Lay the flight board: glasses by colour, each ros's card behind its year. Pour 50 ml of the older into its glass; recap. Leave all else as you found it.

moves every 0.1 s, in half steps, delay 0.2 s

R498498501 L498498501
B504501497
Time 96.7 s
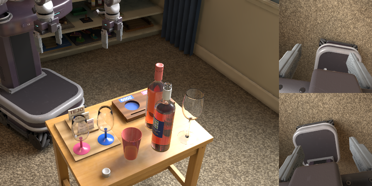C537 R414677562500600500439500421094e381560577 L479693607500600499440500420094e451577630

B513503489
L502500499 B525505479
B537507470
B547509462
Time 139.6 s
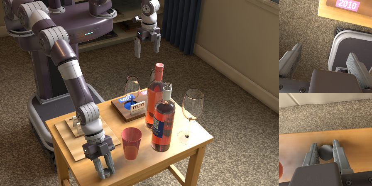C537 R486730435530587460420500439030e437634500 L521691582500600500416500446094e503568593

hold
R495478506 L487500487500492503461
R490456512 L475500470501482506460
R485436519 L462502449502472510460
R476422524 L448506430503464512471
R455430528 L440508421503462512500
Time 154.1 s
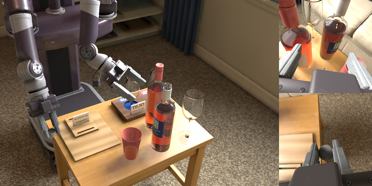C537 R438701453530587460421500439030e404600521 L512678484583550476471502404094e465598544

L528520468495482496500
L518508484497492498500
hold
L504498501
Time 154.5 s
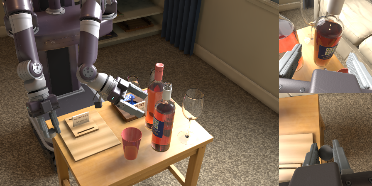C537 R438701453530587460421500439030e404600521 L517683476587547489487501401094e467614537

hold
hold
hold
hold
L503498502
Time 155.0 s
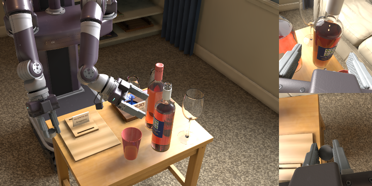C537 R438701453530587460421500439030e404600521 L517683476588547488487500401094e467614537

hold
hold
hold
L517512501
L534526496
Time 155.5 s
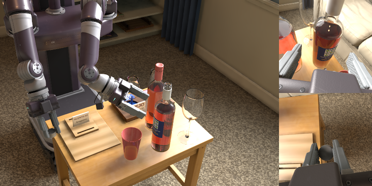C537 R438701453530587460421500439030e404600521 L517683476588547488487500401094e467614537

L543534494
L545536495
L542534498
L540532498
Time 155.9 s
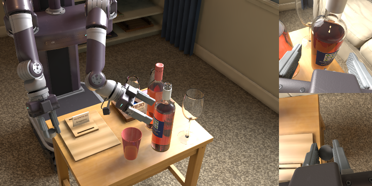C537 R438701453530587460421500439030e404600521 L525690475588547489487500401094e471619536

L538532497
L537530499
L532526498
L527520498
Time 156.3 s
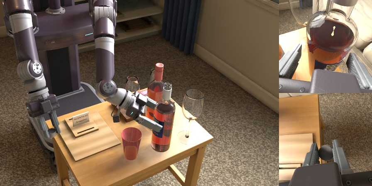C537 R438701453530587460421500439030e404600521 L534697474588547489487500401094e476628535

L516510500
hold
hold
L499498502500500500460
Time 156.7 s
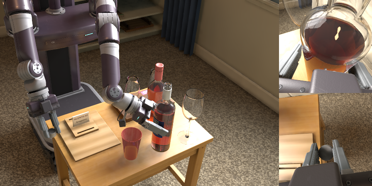C537 R438701453530587460421500439030e404600521 L538701473588547488487500401094e479634535

L500498503500500500460
L500498503500500500460
L500498503500500500490
L500498503500500500490
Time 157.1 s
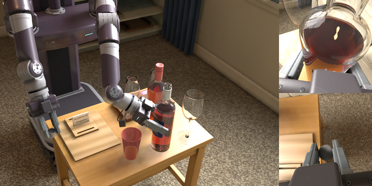C537 R438701453530587460421500439030e404600521 L538701473588547488487500401076e479634535

L500498503500500500490
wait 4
L499476504
L495450503
L474420497504502498500
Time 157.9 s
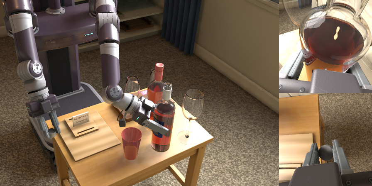C537 R438701453530587460421500439030e404600521 L538701473588547488487500401076e479634535

L449406500512504497500
L433404503515506497500
L427406505518508497500
L427412511521508496500
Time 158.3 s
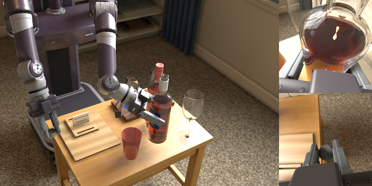C537 R438701453530587460421500439030e404600521 L533689474587548490485507401076e476621536

L428412517521508496500
L429412528522508498500
L432416540524508499500
L441428561527506498500
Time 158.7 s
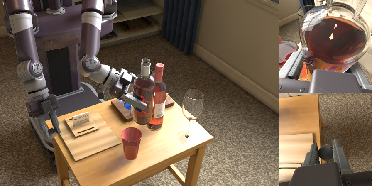C537 R438701453530587460421500439030e404600521 L517671477588548492479523405076e467606539

L455440579528504497500
L471456594527504498500
R502496507 L480468605524504499500
R514492524498492499500 L481472607518504499500e491436549
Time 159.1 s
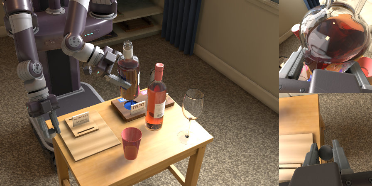C537 R438701453530587460421500439030e404600521 L504658490588548497474543413076e460590547

R528486545498484496500 L476474607512504502500e490438554
R544478573497476495500 L480492602507504503500e491450549
R557474595497466495500 L489516597507506503500
R566472607497462495500 L503540589510506503500
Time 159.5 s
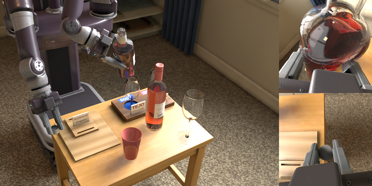C537 R442699460535586462426500433030e403599529 L499653515587549499469554422076e457573561

R569470612498460493500 L513560582513504503500
R569470612496460492500e510460536 L520568577514504501500e502510497
R566470612496460492500e507476513 L522570574516504500500e504538470
R562470606498462493500e519458518 L523574570517502501500e497522475
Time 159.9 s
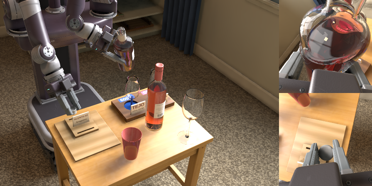C537 R457693483548583471447500415030e404592539 L501665534586551499464559427076e457574563

R556472596498466493500e520462513 L523574570517502501500e507558462
R544480576499474494500e516476512 L526574570518504499500e508568458
R528488551501482496500e511486506 L525576568517504501500e512576459
R514492527500490497500e508490499 L525576568517502501500
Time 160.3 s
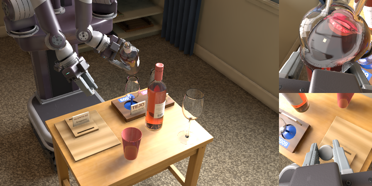C537 R468688502557580481468499405030e407585543 L506680547585552502462565434076e458583556

L524570566522502502500
L517542555527504504500
L509512543532506505500
L503492531530506504500
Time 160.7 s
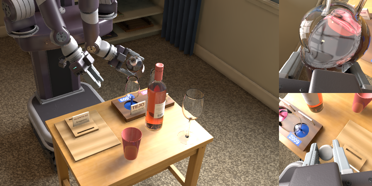C537 R472686509560579485476500403030e409583544 L513698561585552506459573445076e462601548

L499484520526504503500
L497482513520502503500
L500486510514502501500
L501490506507502501500
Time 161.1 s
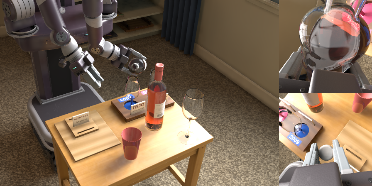C537 R472686509560579485476500403030e409583544 L514699569583553516454582466076e465601547

hold
L499494502501500498500
hold
L497492500504500498500
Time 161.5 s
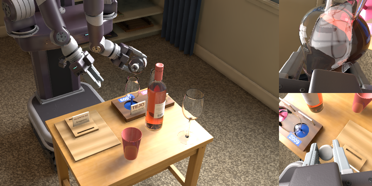C537 R472686509560579485476500403030e409583544 L514699570583554517453583470076e466600547

L496490502508500499500
L498490503510502500500
L499488504510502500500
L499488504512500502500
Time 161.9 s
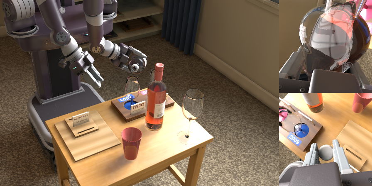C537 R472686509560579485476500403030e409583544 L514698570583553519453584473076e465600547

L498488503512500502500
L498488503510502500500
L497488500510502500500
L499486502510500500500
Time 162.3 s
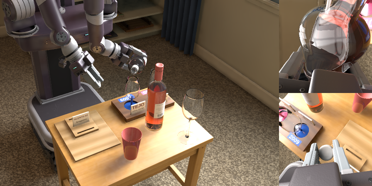C537 R472686509560579485476500403030e409583544 L514697570582553523451585480076e466599547

L498486503508500499500
L498486503506500499500
L499488502507502501500
L500490503
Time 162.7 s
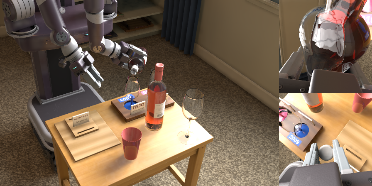C537 R472686509560579485476500403030e409583544 L514695571582552526450586485076e466597547

L499490502506500499500
L499488502
L499490502503500500500
L498490503503500500500
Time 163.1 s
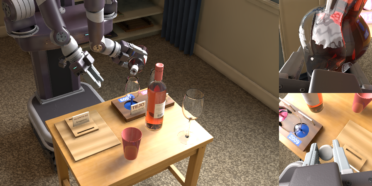C537 R472686509560579485476500403030e409583544 L514694571581551527449586489076e466596547

hold
L497494500
hold
L499494502503500500500
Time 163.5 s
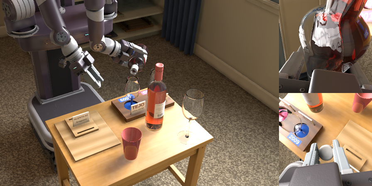C537 R472686509560579485476500403030e409583544 L514693571581551528449586490076e467595547

hold
hold
L497494500
hold
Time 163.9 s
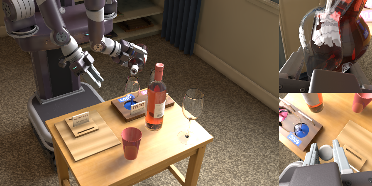C537 R472686509560579485476500403030e409583544 L514693571581552528449585491076e467595547

hold
hold
hold
L499492502504500498500
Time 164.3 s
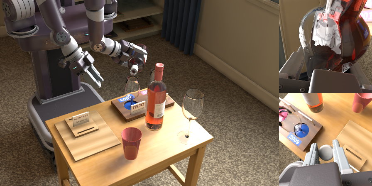C537 R472686509560579485476500403030e409583544 L514693571581552528449585491076e467595547

L499490502506500499500
L499488502506500499500
L498486503506500499500
hold
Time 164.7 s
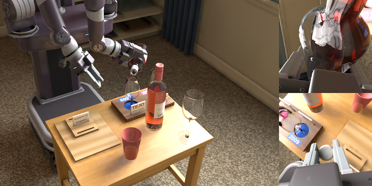C537 R472686509560579485476500403030e409583544 L514693571581551529449586492076e467595547

hold
hold
hold
hold
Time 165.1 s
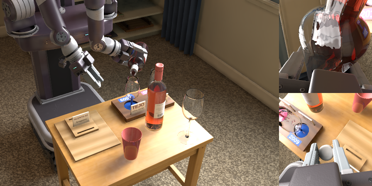C537 R472686509560579485476500403030e409583544 L514692571581551530449586494076e467594547

hold
L497494500
hold
hold
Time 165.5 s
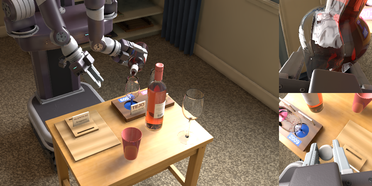C537 R472686509560579485476500403030e409583544 L514692571581551530449586494076e467594547

hold
hold
L498492503504500498500
L498490503507500498500
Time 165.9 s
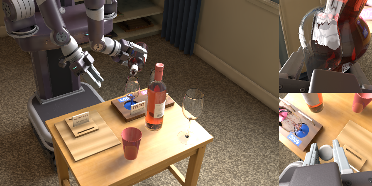C537 R472686509560579485476500403030e409583544 L514692571581551530449586494076e467594547

L499490502
hold
hold
hold
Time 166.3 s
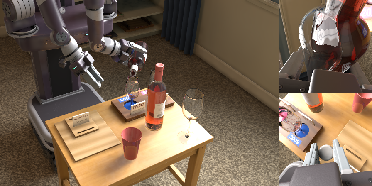C537 R472686509560579485476500403030e409583544 L514691571581550531449586496076e466594547

hold
L497492500504500498500
L497490500
hold
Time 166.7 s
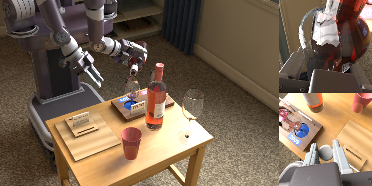C537 R472686509560579485476500403030e409583544 L514691571581550531449586496076e466594547

hold
hold
hold
hold
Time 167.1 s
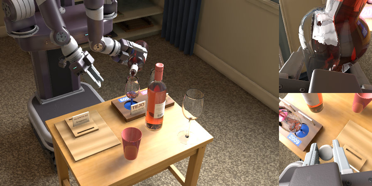C537 R472686509560579485476500403030e409583544 L514690571581549532449586497076e466594547

hold
hold
hold
hold
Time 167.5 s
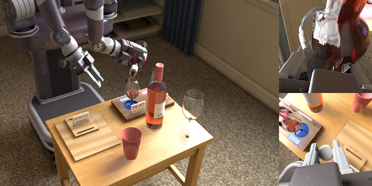C537 R472686509560579485476500403030e409583544 L514690571581549532449586497076e466594547

hold
hold
L499492502
hold
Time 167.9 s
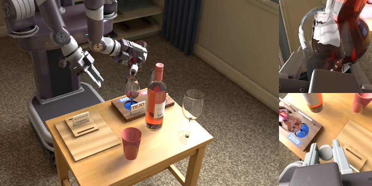C537 R472686509560579485476500403030e409583544 L514690571581549532449586497076e466594547

hold
hold
L497496500
hold
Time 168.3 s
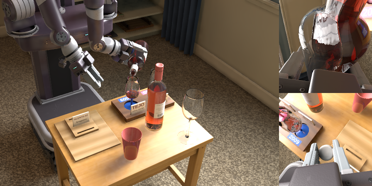C537 R472686509560579485476500403030e409583544 L514690571581549532449586497076e466594547

hold
hold
hold
L498494499
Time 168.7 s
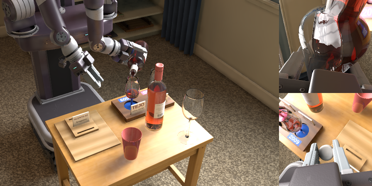C537 R472686509560579485476500403030e409583544 L514690571581549532449586497076e466594547

L498492499
hold
hold
hold
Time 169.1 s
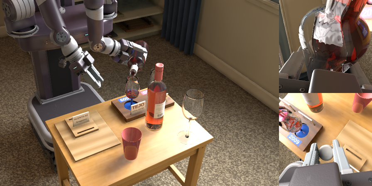C537 R472686509560579485476500403030e409583544 L514690571581549532449586497076e466594547

hold
L497494500503500500500
hold
hold
